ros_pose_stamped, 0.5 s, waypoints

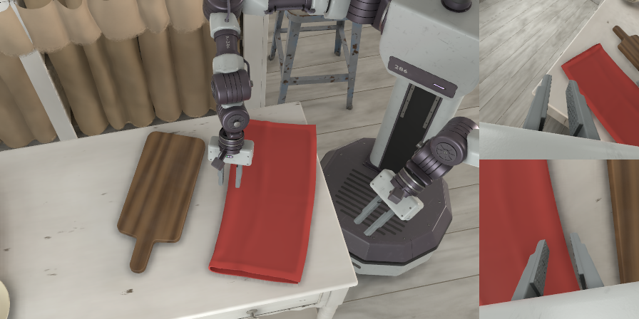R 559 -300 823, 31 14 -94, 42 -91 0, 34. L 558 61 968, 71 -29 -64, -38 -93 0, 24. Camera 1166 153 2175, -43 -30 -85, -55 83 -1
right_pose: {position: {x: 0.5591, y: -0.3004, z: 0.8226}, orientation: {x: -0.962, y: -0.210, z: -0.169, w: 0.037}}
right_gripper: {position: 0.0339}
left_pose: {position: {x: 0.5578, y: 0.0613, z: 0.9684}, orientation: {x: 0.889, y: -0.174, z: 0.416, w: 0.082}}
left_gripper: {position: 0.0240}

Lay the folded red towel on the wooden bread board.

right_pose: {position: {x: 0.5640, y: -0.2967, z: 0.7827}, orientation: {x: -0.961, y: -0.217, z: -0.169, w: 0.038}}
left_pose: {position: {x: 0.5579, y: 0.0614, z: 0.9682}, orientation: {x: 0.886, y: -0.175, z: 0.421, w: 0.086}}
